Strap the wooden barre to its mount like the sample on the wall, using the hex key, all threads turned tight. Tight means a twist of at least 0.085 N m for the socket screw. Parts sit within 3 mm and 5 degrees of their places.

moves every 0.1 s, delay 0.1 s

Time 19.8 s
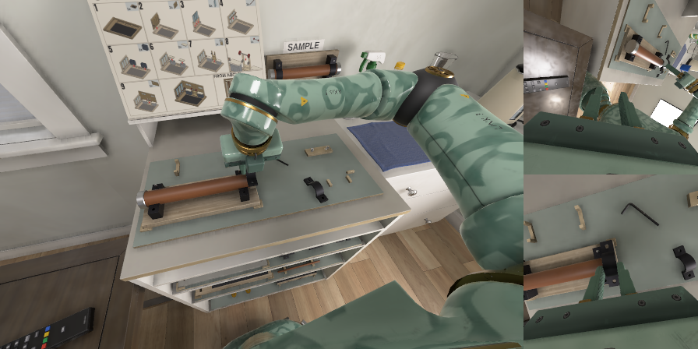C549 R490587326492594533598501522024e565542324 L396570276559578520573438527030e364547195 E480549

R486505493502500501500e485498502
R486508494503500501500e484496501
R491509496e491499501
R496509498e495501500
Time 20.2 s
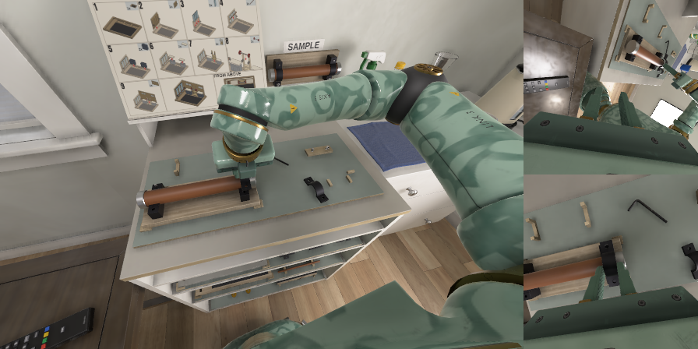C549 R486590324492593535598500522024e560541325 L396570276559578520573438527030e364547195 E480549

R499509499e498501500
hold
hold
hold
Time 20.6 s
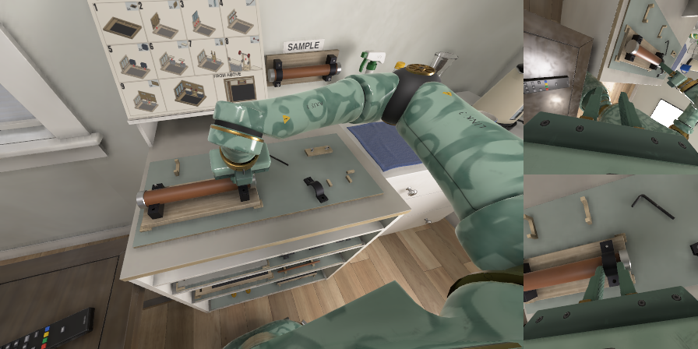C549 R484593323491593536598501522024e559541325 L396570276559578520573438527030e364547196 E480549

hold
R501500499500500500510
R501500499500500500506
R501498500
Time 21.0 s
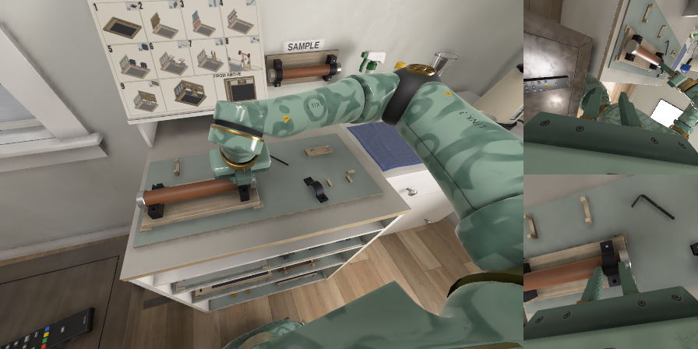C549 R485593323491593536598501522034e559541325 L396570276559578520573438527030e364547196 E480549

R501488500
R506478500500499500503
R524483499499497499500
R542493500497496499504
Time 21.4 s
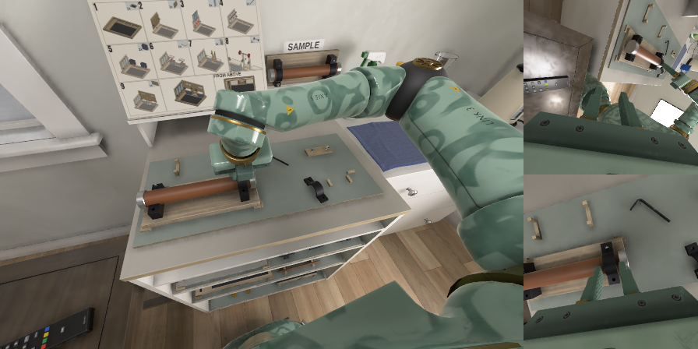C549 R485590323491593536598501522030e560538325 L396570276559578520573438527030e364547195 E480549

R552501501496495499500
R555505500496495499503
R555506500497495498500
R554506500497495498504
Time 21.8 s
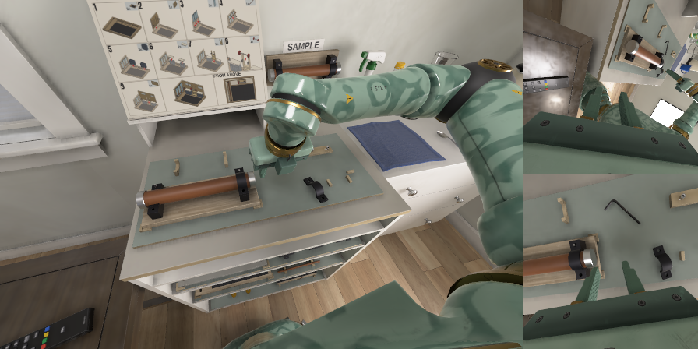C549 R503587324490594531596501528040e583539320 L396570276559578520573438527030e364547195 E480549

R551506500496495498500
R547506500497495499500
R537508499497496499500
R527511499498497499500
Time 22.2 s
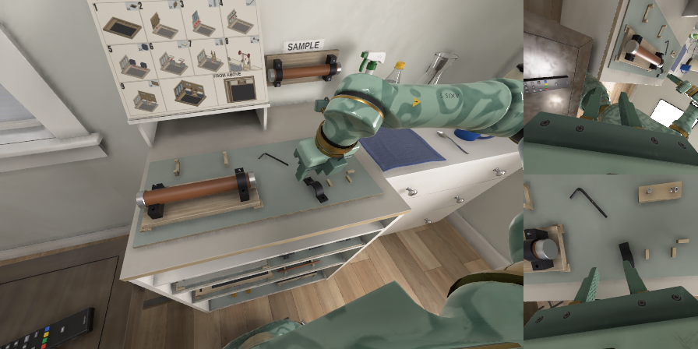C549 R529591324489596525593500537044e607540306 L396570276559578520573438527030e364547195 E480549

R514513500499498499500
R505512500499499499500
R501507500
hold
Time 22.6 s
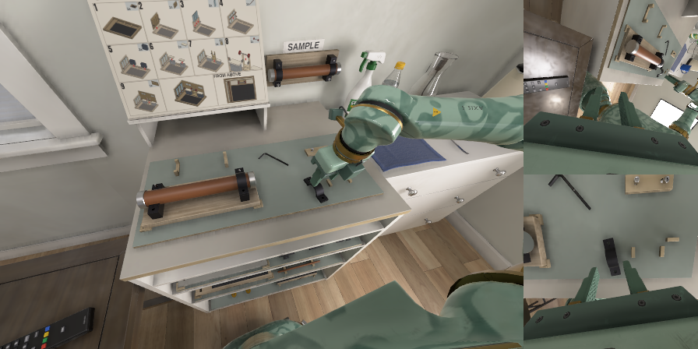C549 R536596324490597522592500540044e613542299 L396570276559578520573438527030e364547195 E480549

hold
hold
hold
R500507501
R500514502
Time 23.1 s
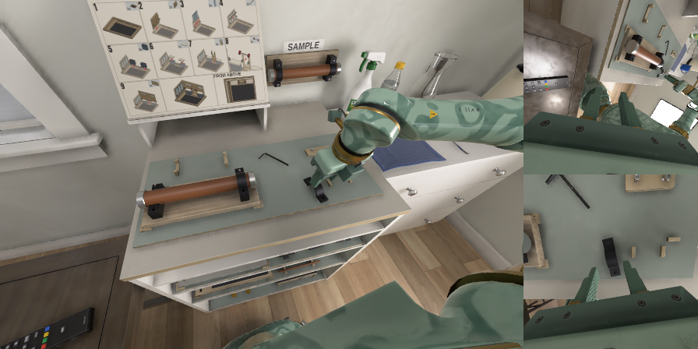C549 R536597324490597522592500540044e613542299 L396570276559578520573438527030e364547196 E480549

R500516503
R500515503
R500512502
R500508501
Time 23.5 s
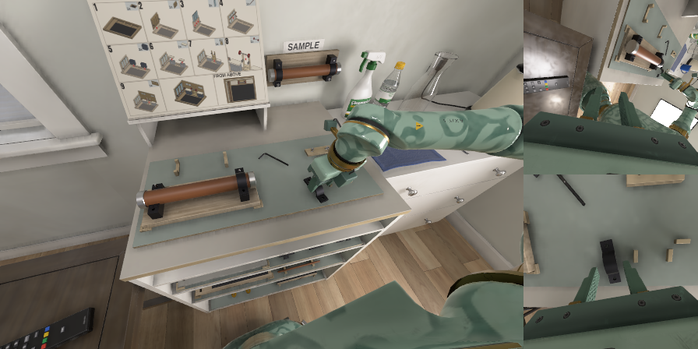C549 R536604326490597522592500540044e612545300 L396570276559578520573438527030e364547195 E480549

hold
hold
R500499500501500500460
R500499500501500500460
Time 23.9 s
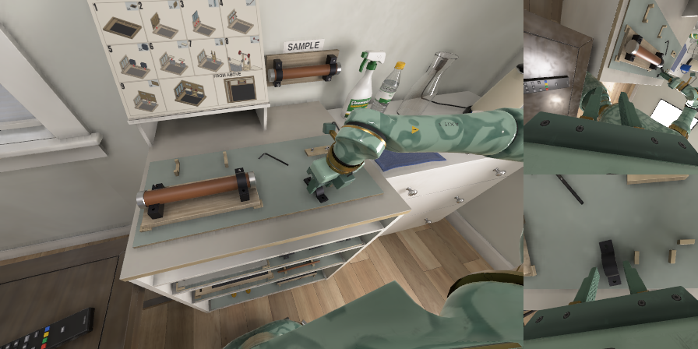C549 R536605326490597522592500540044e612545300 L396570276559578520573438527030e364547196 E480549

R500500500500500500470
hold
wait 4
R500488500
R499475500
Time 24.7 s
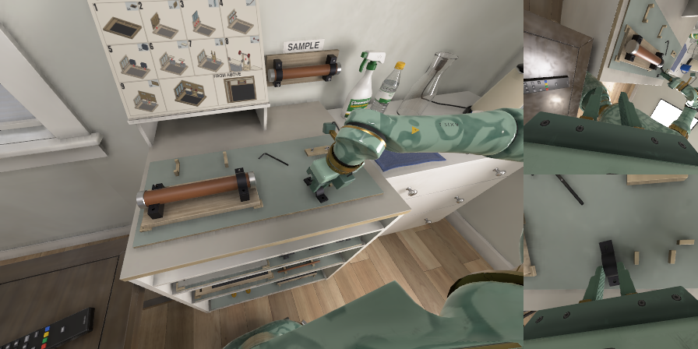C549 R536605326490597523592500540024e612545300 L396570276559578520573438527030e364547196 E480549

R493463499
R485457498e488483513
R471463496500501500500e472484525
R459473495500503500500e460487533
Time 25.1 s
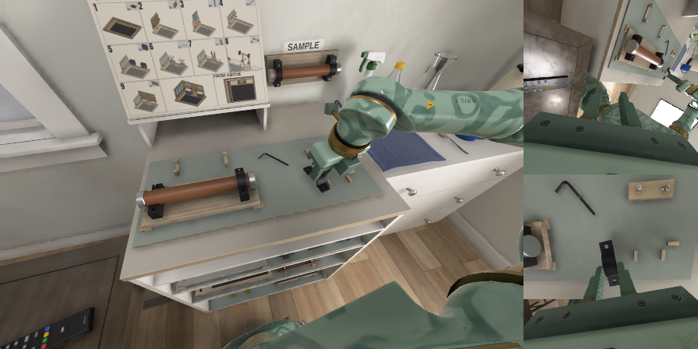C549 R532591326490597523592500540024e610540303 L396570276559578520573438527030e364547196 E480549

R451485495500503500500e450492535
R448494494500502500500e447493531
R448499493500502500500e443496526
R448500492500503501500
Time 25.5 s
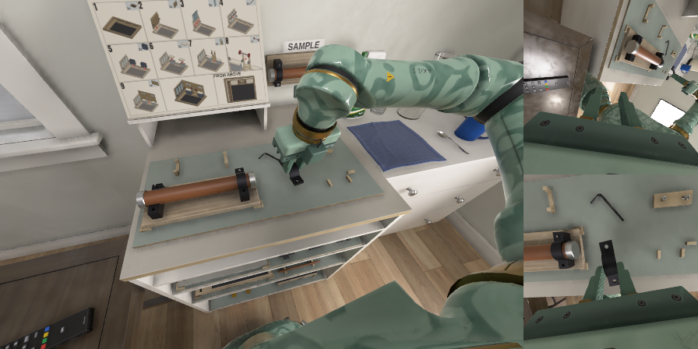C549 R513583323492597523593499536024e589536317 L396570276559578520574438527030e364547195 E480549

R448501492500503501500
R447500494500503501500
R447500494500503501500
R448500493501502501500
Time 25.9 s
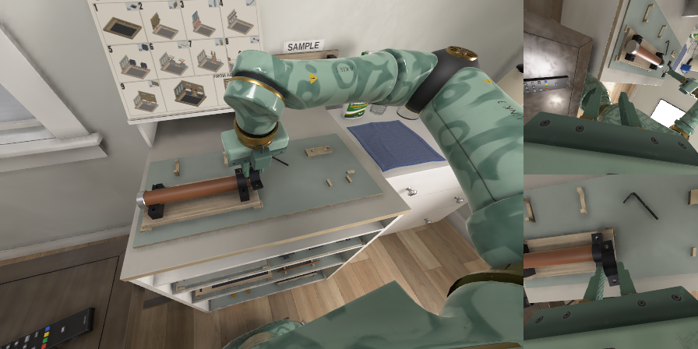C549 R489583320493597523595500532024e564535324 L396570276559578520574438527030e364547196 E480549

R448500493501502501500
R448500494500503501500
R448500494500503501500
R448499495501503501500
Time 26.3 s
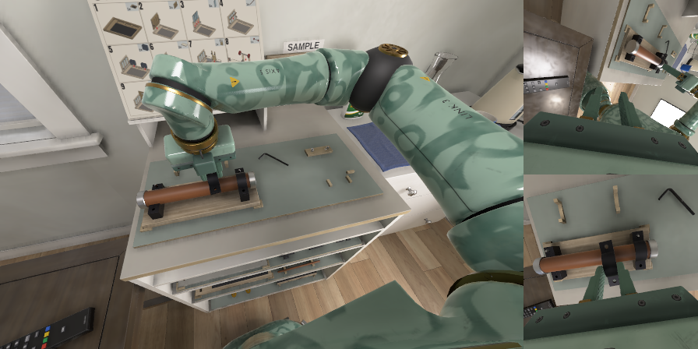C549 R466583317494597523596500528024e540534323 L396570276559578520574438527030e364547196 E480549

R451499495501502501500
R456500495501502501500
R466504497
R476508498500501501500
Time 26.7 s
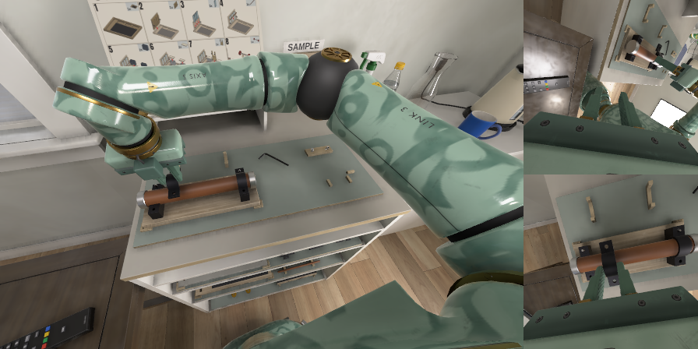C549 R445583314495597524597499524024e519534316 L396570276559578520574438527030e364547196 E480549

R487511500500501501500
R496511501
R500507500
hold
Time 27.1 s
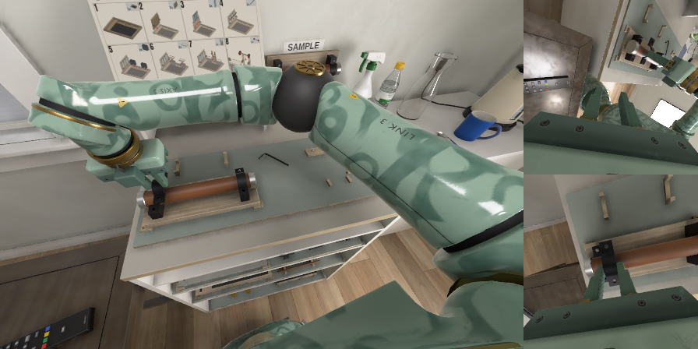C549 R438587313494597524597500523024e512536312 L396570276559578520573438527030e364547196 E480549

R501500500
hold
R500500500
R493501497501501500500
R487503494
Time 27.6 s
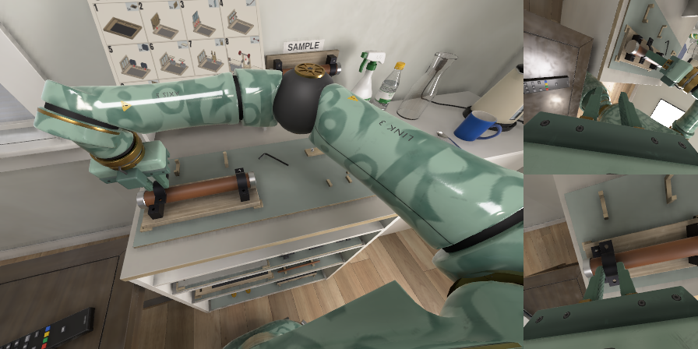C549 R438588314494597524597500523024e513537313 L396570276559578520573438527030e364547196 E480549

R486506495
R490509496501500500500
R496509498
R499508499
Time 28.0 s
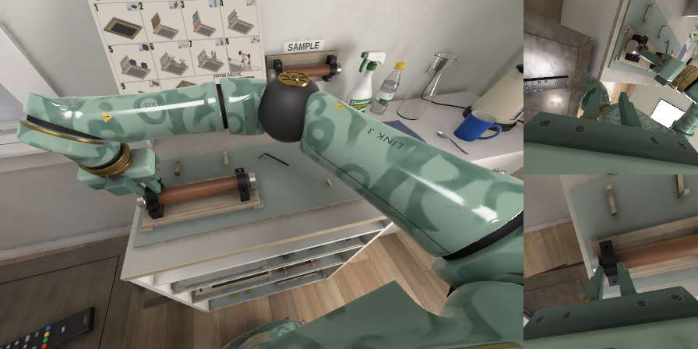C549 R433590312495597525598500522024e507538309 L396570276559578520573438527030e364547196 E480549

hold
hold
hold
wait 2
R501499500
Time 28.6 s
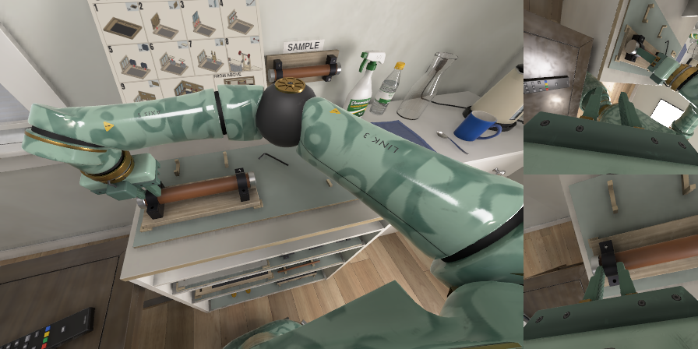C549 R432593311495597525598500522024e507540309 L396570276559578520573438527030e364547196 E480549

hold
hold
R501499500500500500510
R501499500500500500506
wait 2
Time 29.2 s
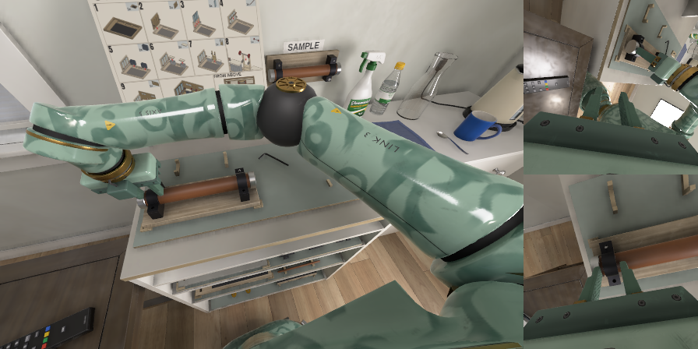C549 R432593312495597525598500522034e507540309 L396570276559578520573438527030e364547196 E480549

R500498499
R501488500
R506479502
R521482510499500500500
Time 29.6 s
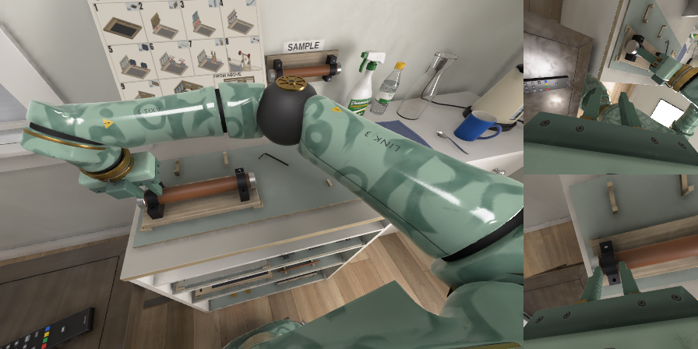C549 R432591311495597525598500522030e507538309 L396570276559578520573438527030e364547196 E480549

R537492518498500500497e534500523
R546500523497500499500
R548504524496500499500
R548505524496500499500
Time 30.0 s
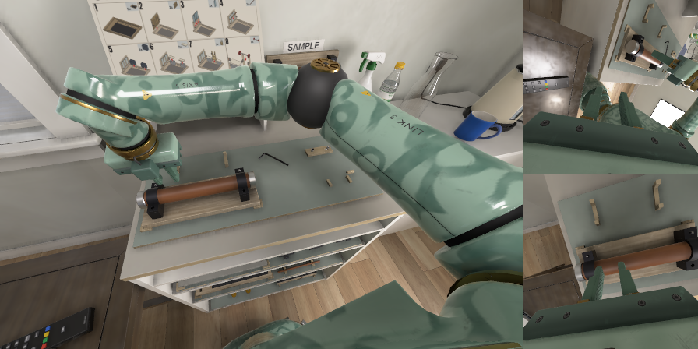C549 R446586318495597523598500522027e520537317 L396570276559578520573438527030e364547195 E480549

R549506523497500498500
R549506524497500498500
R549506524496501499500
R549506524496500499500
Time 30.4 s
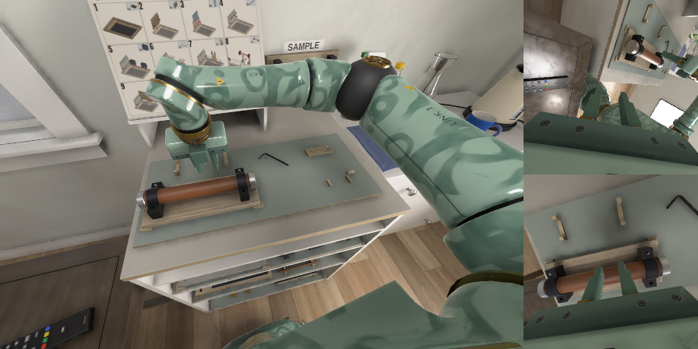C549 R467589329496598518597500522027e542538324 L396570276559578520573438527030e364547195 E480549

R548505524497500499500
R548505523497500498500
R548505523497500498497
R548505523497500499500
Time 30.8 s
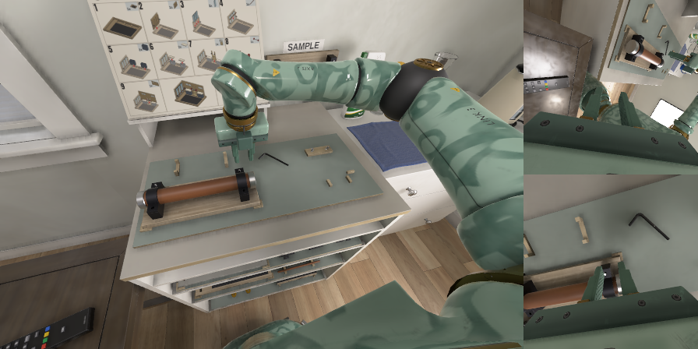C549 R485591338496599514598501522027e562539325 L396570276559578520573438527030e364547195 E480549

R548505524497500499500
R548505524497500499500
R547505523497500499500
R548505523497500499500
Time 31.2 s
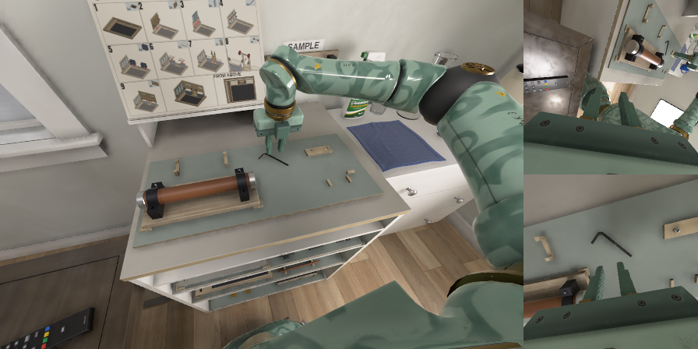C549 R509593350498600508597500523024e578540321 L396570276559578520573438527030e364547195 E480549

R547505523498500499500
R544504522498500499500
R540504520498501499500
R532507515498501499500
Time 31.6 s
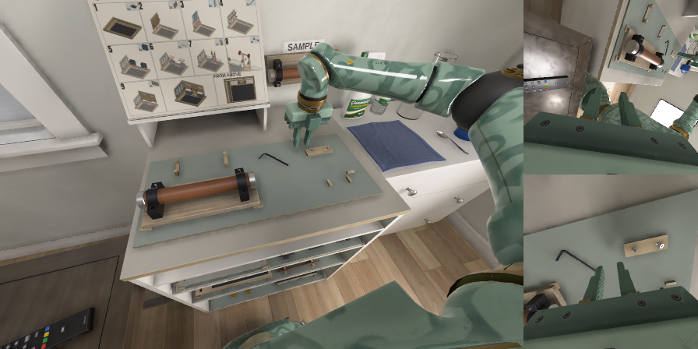C549 R529596360499600504597500523024e589540317 L396570276559578520573438527030e364547195 E480549

R523511511498500499500
R512512506
R504511501
R500506499
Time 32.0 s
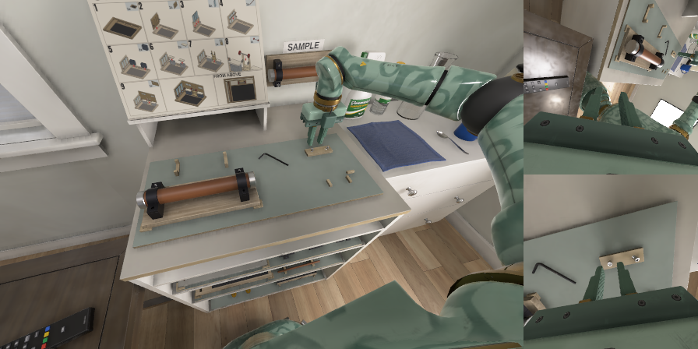C549 R539600366499600500597500522024e592542316 L396570276559578520573438527030e364547195 E480549

hold
hold
hold
hold
R499506499
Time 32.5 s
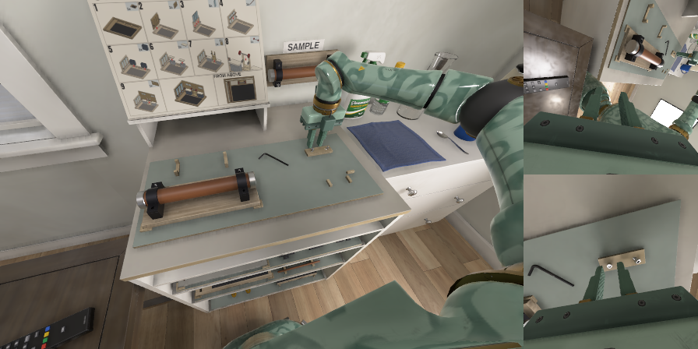C549 R539602366500600501598500522024e593542316 L396570276559578520573438527030e364547196 E480549

R498512498
R499512498
R500509499
hold
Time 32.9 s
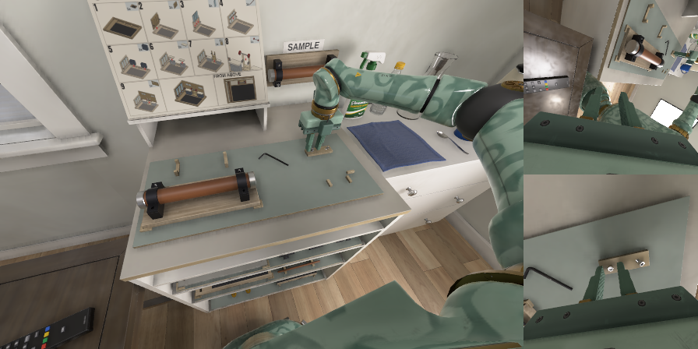C549 R539606365500600501597500522024e592544316 L396570276559578520573438527030e364547195 E480549

hold
R500499500500500500477
hold
hold
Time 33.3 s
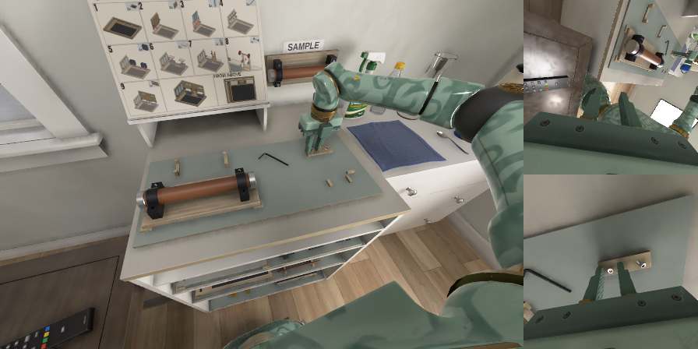C549 R539607365500600501598500522024e592545316 L396570276559578520573438527030e364547196 E480549

hold
hold
hold
R500488499
R497477498
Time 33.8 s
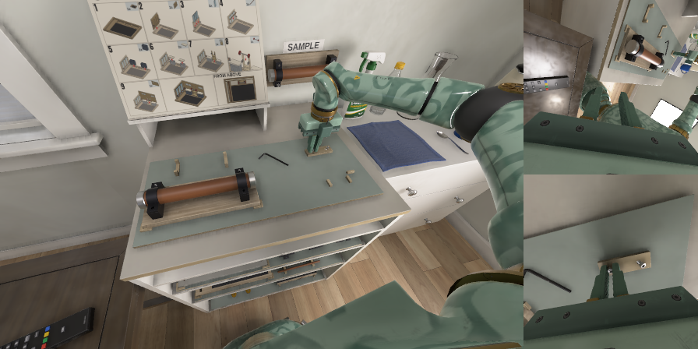C549 R539607365500600501598500522008e592545316 L396570276559578520573438527030e364547195 E480549

R485473491
R471475483
R462482478
R457490475
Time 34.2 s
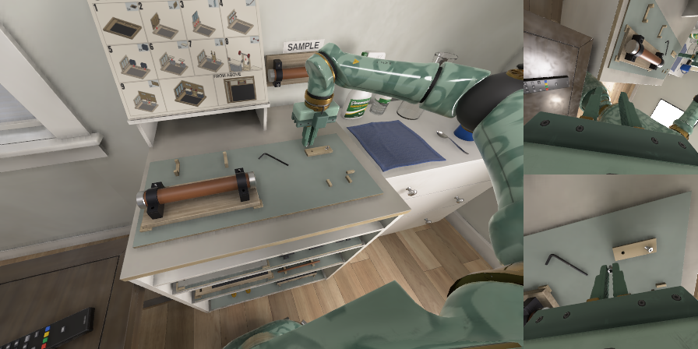C549 R530596360500600501598500522008e590540317 L396570276559578520573438527030e364547196 E480549

R456493474
R455493474
R455493474
R455494474
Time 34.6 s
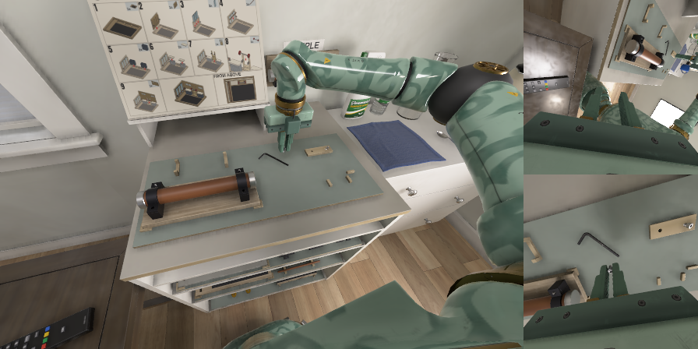C549 R513593350500600501598500522008e580539321 L396570276559578520573438527030e364547196 E480549

R455494474
R455493474
R456493474
R456493474
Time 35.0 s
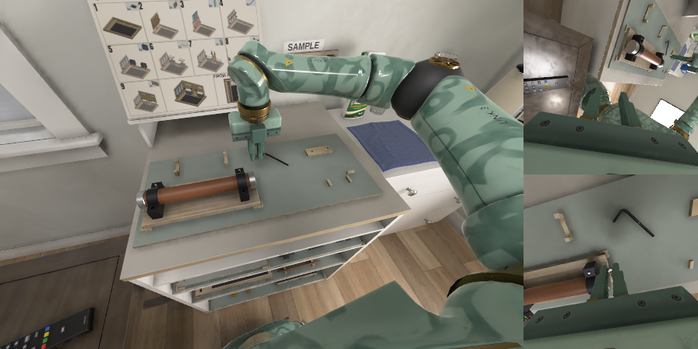C549 R493590339500600501598499522008e565539324 L396570276559578520574438527030e364547196 E480549

R456493474
R456493474
R455493474
R455493474
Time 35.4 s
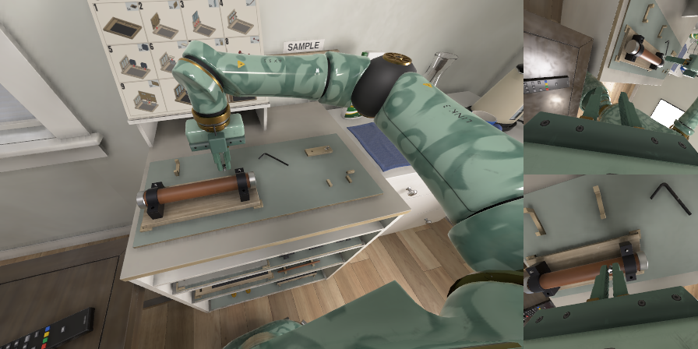C549 R471587326501600501598499522008e546537325 L396570276559578520574438527030e364547196 E480549

R456494474
R456493474e456501486
R456493474
R456494474
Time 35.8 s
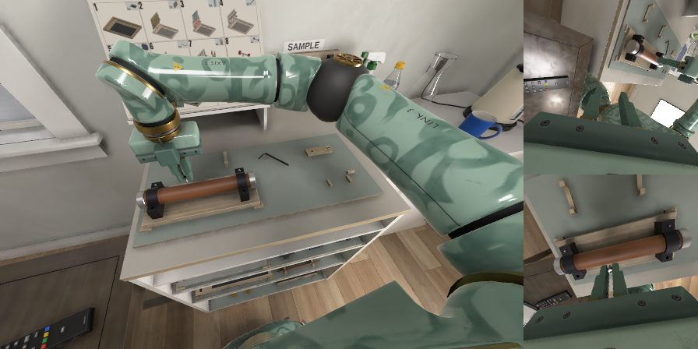C549 R452584315501600501598499522008e526536320 L396570276559578520574438527030e364547196 E480549

R459496477
R466502480
R478512487
R490520494
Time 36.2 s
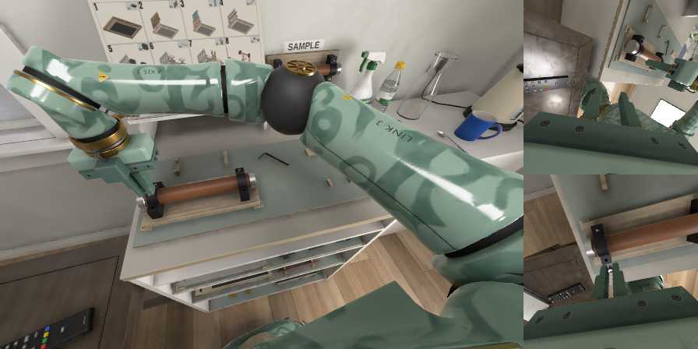C549 R435584305501600501598499522008e509535310 L396570276559578520573438527030e364547196 E480549

R497519499
R500514500
hold
R501501500
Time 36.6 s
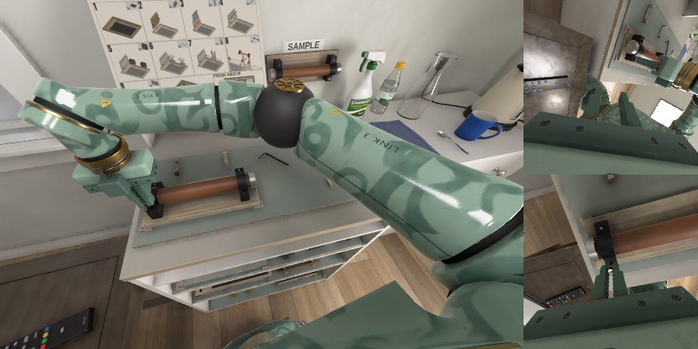C549 R434591304500600501598500522008e506540308 L396570276559578520573438527030e364547195 E480549

R501500500
hold
hold
R501501499500500499500
R501503499501500498500
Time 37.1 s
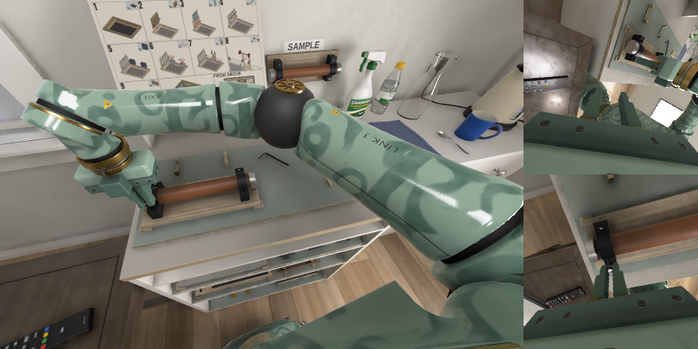C549 R434592304500600501598500522008e506540308 L396570276559578520573438527030e364547195 E480549

R501505499
R501505500501500499500
R501505500
R500504500
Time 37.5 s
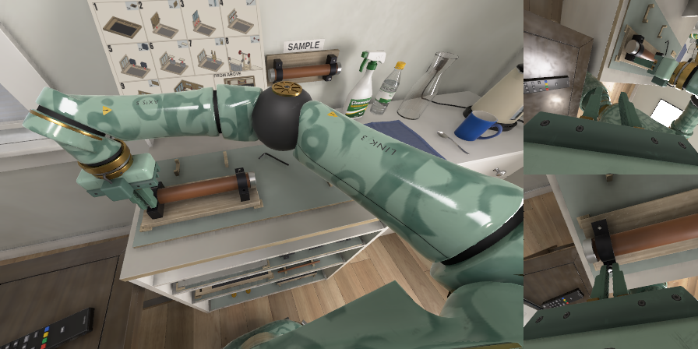C549 R434594304502600502598497522008e505541307 L396570276559578520573438527030e364547195 E480549

R500504499
R500504499
R501502500
R501499500
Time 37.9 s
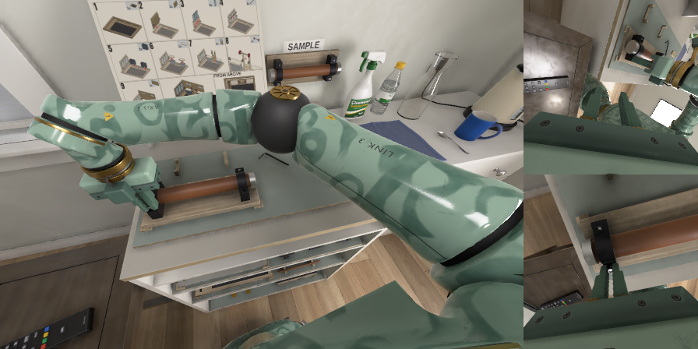C549 R434596304502600502597497522009e505542307 L396570276559578520573438527030e364547195 E480549

hold
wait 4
R501499500500500500510
R501499500500500499509
hold
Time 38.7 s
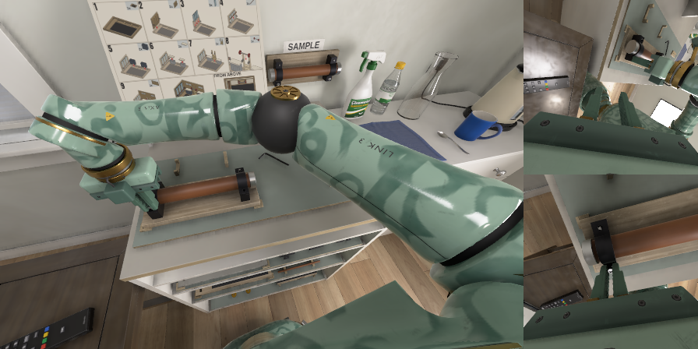C549 R434596304502600502598497522018e505542307 L396570276559578520573438527030e364547195 E480549

hold
R500498499
R502488500
R506478502501499501500
